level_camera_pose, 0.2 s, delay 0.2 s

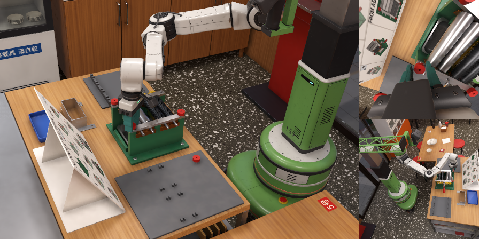R -105 981 1220, 0 100 0, 37 0 93, 36. Base. Camera 1953, 4 61 79, 100 -6 0
R474745555500600500537500593036 B500500500

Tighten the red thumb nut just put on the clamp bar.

R474745555500600500445500584036
